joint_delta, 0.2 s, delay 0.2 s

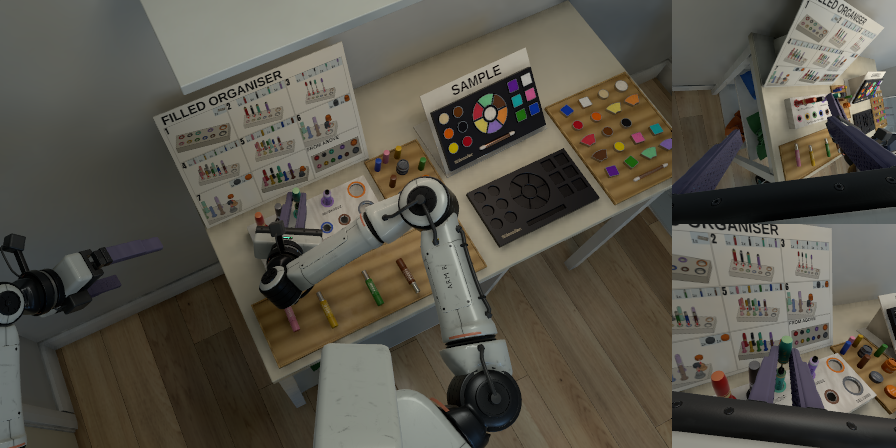R joints 98 29 -119 108 -143 101 -53, 577 -271 132, 66 -59 -47, -67 -74 0, 17. L joints 93 29 -75 62 116 -78 24, 607 65 262, 9 -67 -74, -21 -74 64, 128. Torso joints 331. Base. Camera 105 -12 1284, 30 -23 -92, -62 -78 -1

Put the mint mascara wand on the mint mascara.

R494500496499494497505483
